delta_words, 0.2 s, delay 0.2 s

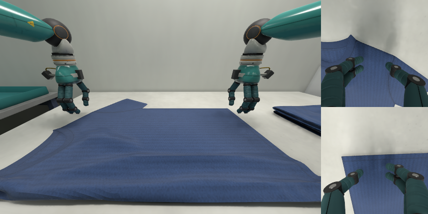R 297 173 385, 1 100 -2, 1 -2 -100, 51, tips 0 -35 146, 12 33 147, -12 33 147. L -310 174 382, 0 100 -1, 0 1 100, 50, tips 0 34 145, 12 -33 147, -12 -33 147. Base. Head 0 25. Camera 1036, 0 42 91, 100 0 0

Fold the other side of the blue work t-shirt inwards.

R left 1 down 13 near 1 close 1t500500500i500500500m500500500 L left 1 down 12 near 1 tipaway 0 close 1t500500500i500499500m500499500 B500500500
